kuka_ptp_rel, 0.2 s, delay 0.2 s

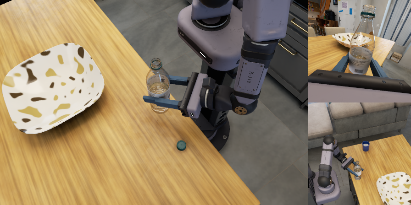R joints -64 44 122 -60 83 -12, 362 91 103, 57 -78 -24, -81 -59 0, 69. Torso joints 872. Camera 524 436 706, -20 -44 -88, -84 54 -8

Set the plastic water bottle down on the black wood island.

GRIP(106.3)
